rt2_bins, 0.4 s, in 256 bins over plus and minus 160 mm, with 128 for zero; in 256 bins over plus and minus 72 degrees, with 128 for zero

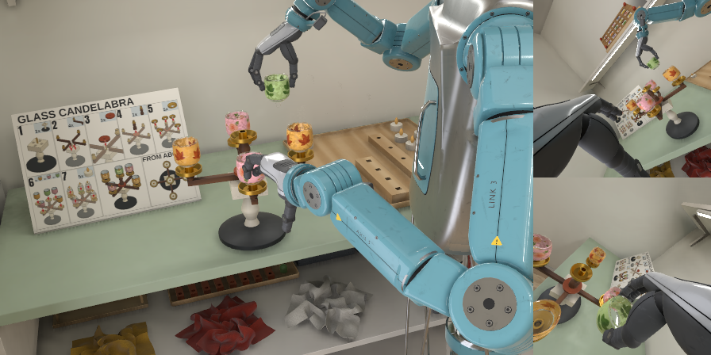R 440 -319 324, -1 0 -100, 99 13 -1, 50, tips 15 13 124, 24 78 125, 6 78 125. L 389 107 254, 38 -42 -83, -56 61 -56, 96, tips 15 12 123, 21 -106 124, 4 -106 125. Base. Camera 195 1049 763, 18 -88 -44, -98 -17 -8

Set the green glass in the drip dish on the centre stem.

0 163 193 138 128 128 125 160 128 128 128 128 128 128 128 128 128 128 128 128 128 128 128 0 128 128 128 128 128 128 128 128 128 128 128 128
